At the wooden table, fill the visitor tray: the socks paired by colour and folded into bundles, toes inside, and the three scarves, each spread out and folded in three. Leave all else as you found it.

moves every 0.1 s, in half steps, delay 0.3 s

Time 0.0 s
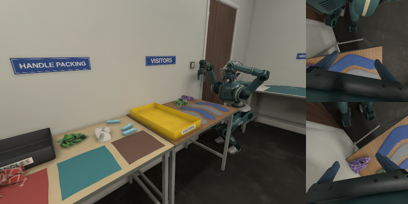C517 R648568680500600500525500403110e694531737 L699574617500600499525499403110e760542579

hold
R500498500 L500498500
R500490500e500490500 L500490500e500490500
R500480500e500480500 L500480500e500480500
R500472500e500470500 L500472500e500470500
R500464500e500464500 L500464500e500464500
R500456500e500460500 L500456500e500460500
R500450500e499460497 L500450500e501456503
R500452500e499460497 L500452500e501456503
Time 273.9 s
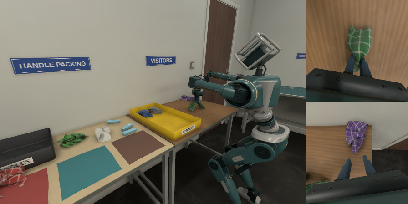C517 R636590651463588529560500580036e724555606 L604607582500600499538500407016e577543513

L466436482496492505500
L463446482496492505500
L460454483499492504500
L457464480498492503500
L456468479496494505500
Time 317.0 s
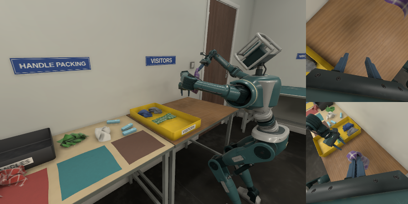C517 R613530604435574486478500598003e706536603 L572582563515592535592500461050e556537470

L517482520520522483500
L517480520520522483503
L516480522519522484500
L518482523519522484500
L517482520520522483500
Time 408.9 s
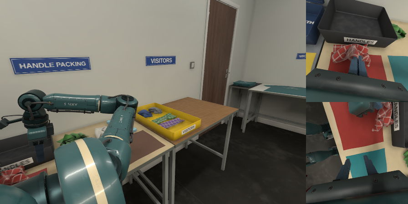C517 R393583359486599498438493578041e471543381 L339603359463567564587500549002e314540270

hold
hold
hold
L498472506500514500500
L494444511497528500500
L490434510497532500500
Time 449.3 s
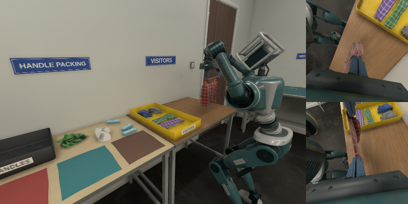C517 R645545562451579463439500579002e735539596 L607541538500600500421500561002e591488465

R466500552504504498500 L468502546499504502500
R460502560504504498500 L461504556498506499500
R461500558506502499500 L463502552
R464498555504502501500 L466502549500504503500
R465500554504504501500e474492501 L466504549500506503500
R464502551506504499500e473488500 L466504549
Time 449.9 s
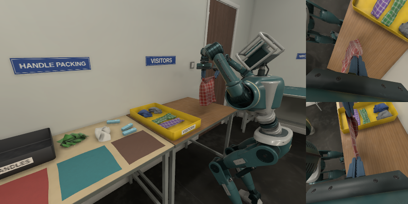C517 R637545573452581466440498580002e728539597 L600542548501600500422501562002e590491475

R464502548506502499500 L465504546500504500500
R465502546506502499500 L469506544
R468504546 L469508544500504500500
R468508546504502501500 L468510543
R466516545504502498500 L468516543500504503500
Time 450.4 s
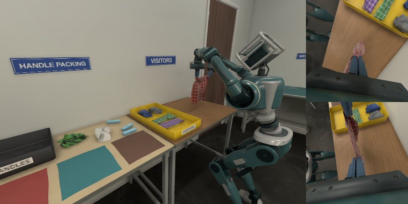C517 R628545586452583471442495581002e719536597 L591543561501600500423501564002e591497487

R466524545504502498500 L468526546
R466530545504502498500 L468534546500504500500
R469538542502500497500 L470540543
R474542535504500495500 L474542535
R481542526504500495500 L481542526502502501500
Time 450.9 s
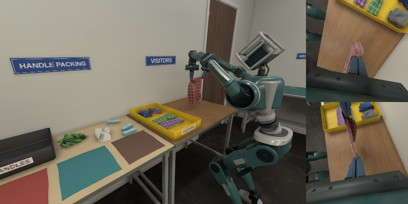C517 R620549597453584473443494582002e710537596 L583547571500600500425500566002e592506500

R488542516502500497500 L488540516502504501500
R498542503502500497500 L499540504500504500500e481518498
R505542494 L505542494500504500500e474506485
R511542486502500497500 L509544484500506500500
R516546479502500497500 L517544478500506500500
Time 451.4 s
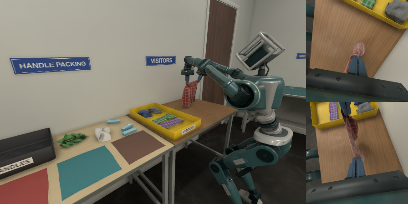C517 R614561604456586475442494581002e705541596 L578558578500600500427500568002e591515506

R519546474 L520546473500506500500
R520546473501500498500 L520544470501506498500
R522546471502500497500 L521544468501506498500
R522546471502500497500 L521544468500506500500
R522542471 L521542468500508500500
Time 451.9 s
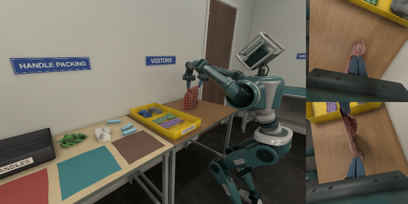C517 R618573599458588477442494581002e712547598 L582571573500600500430500572002e584513498

R523540470501500498500e529510502 L520538470498508499500
R523538470502500497500 L521538468498508499500
R524538468 L522538467500508500500
R524538468500500497500 L524536465500508500500
R525536466501500498500 L525536464500510500500
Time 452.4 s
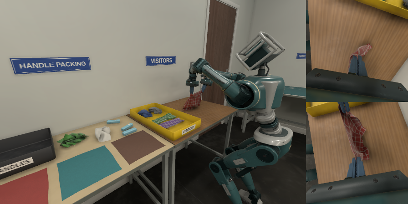C517 R625586589460589479442493581002e720551599 L588584564500600500436500577002e579511493

R526538465502500497500 L524538461500510500500
R528538463 L526536462500510500500
R528538463502500497500 L526536462497510500500
R528538463 L527538460497512500500
R528540459502500497500 L527542458500512500500
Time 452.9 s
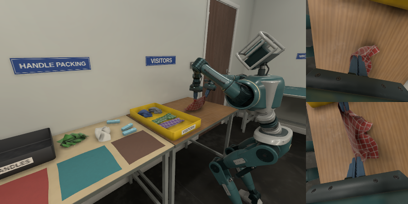C517 R631596581462590480442493581002e726555599 L595593556500600501442500581002e576511489

R531544458502500494500 L528542456500512500500
R531544458502500494500 L531542456500514500500
R532546457504500495500e511506498 L532544454500514500500
R531542458504500495500 L531542456498514499500e506500502
R530536460504500495500 L528538456498516499500e508496506
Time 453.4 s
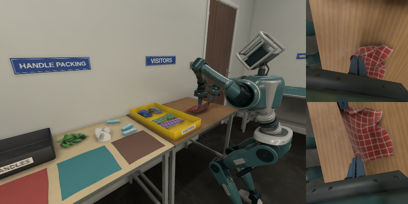C517 R639607570465592482442494581002e731559598 L603604545500600500451500587002e575511488

R528532463504500495500 L527534460500516500500e506500509
R525528466504502495500 L525532464500514500500
R523524470504500495500 L522528467499514502500
R520520473504500495500 L520524470499514502500
R512510484 L512516481
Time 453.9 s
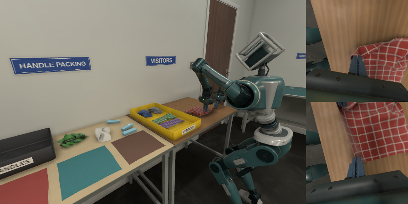C517 R647617558469594485441493581002e732561598 L612615534500600500464500593002e577512489

hold
R502500501
hold
hold
hold
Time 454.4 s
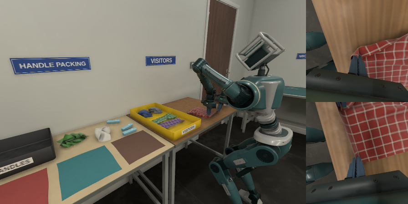C517 R651620553471595487441493581002e731563598 L616619529500600500470500595002e578512491

R500502503 L498500499500502500510
L498500499500502500513
hold
L500500500500502500503
L500502497500504500500
L498502493500506500500
R500502500 L491502488500508500500
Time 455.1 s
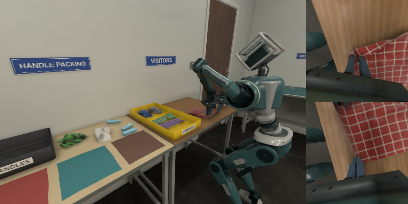C517 R651621553471595487441493581002e731563598 L615620529500600500471500596018e578512491

L483502482500510500500
L475500474500514500500e471510468
R500500500500500500510 L470500467500516500503e456520455
R501502498500500500508 L468500463500518500500e451526446
R504502498500500500515 L467500460500520500500e454526441
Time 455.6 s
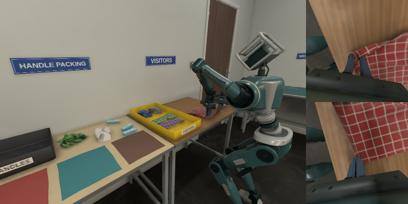C517 R651621553471595487441493581002e731563598 L613620525500600500479500598018e574513487

R506502495 L469500464500522500500e459530442
R508500493500500500512 L474500471500524500500e462534447
R513500490 L483494480500524500500e471530456
R516500485500500497500 L488488489500524500503e479526464
R520500480499500494500 L493482492499524502500e483524470
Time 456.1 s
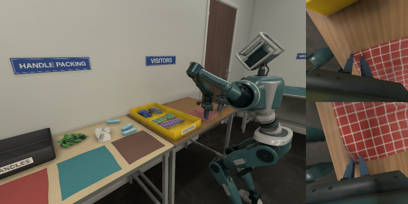C517 R652621553471595487441493581022e732563598 L604620515501600500498500600021e562521471

R522498477500498493500 L495478494499526502504e484522471
R520496480500498493500 L495472496502526501500e489518472
R514496488500498493503 L498472499500526500500e491514478
R510492497502500494500 L499472502500528500500e496506485
R506486502502500494500 L498472503500528500500
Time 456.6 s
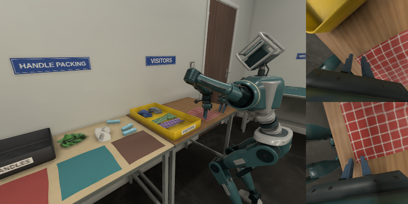C517 R657621547476596487441496580022e732563598 L602615512500600500524500597025e558527461

R502476504501498496500 L498468506502528501500
R500468507501498496500 L496468509502530501503
R497460510502500494500 L496468512500530503500
R496454512502500494503 L496466515500530503500
R492446517502500494500 L497462518503532502500
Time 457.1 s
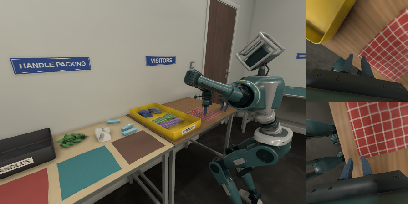C517 R659616548481597488440498580025e730559598 L601606513499600501550500587025e557526458

R490442520502500494500 L497460520503534502500
R486436525502500494500 L498460523503534502500
R485436526502500494500 L499462522502532504500e510482507
R491460516 L499476514500520503500e508484506
hold
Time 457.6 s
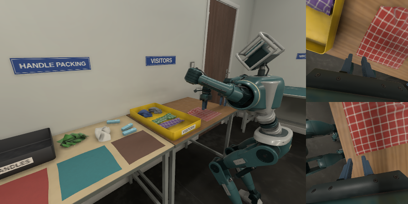C517 R656600553486599490440500580028e727551599 L600596518498600503574500567028e559523458

hold
hold
R500500500
R498500503 L499500502500502500500
R490502513 L493502512502514501500
R482504521 L488504526503528500500
